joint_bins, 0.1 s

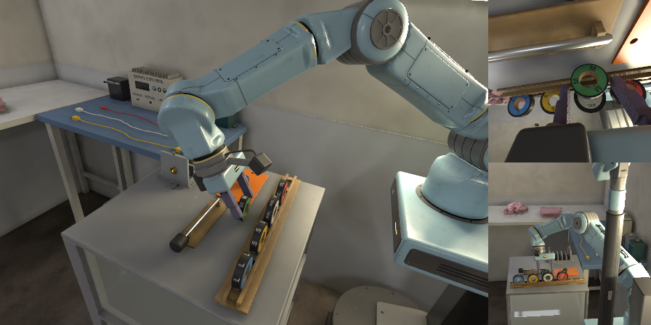R joints -30 57 12 65 -26 101 0, 495 379 40, -49 -5 -87, 10 -99 -1, 56. Torso joints 515. Base. Camera 348 728 356, 33 -81 -49, -91 -41 8

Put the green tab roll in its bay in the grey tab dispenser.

124 118 125 143 132 100 143 199 128 128 128 128
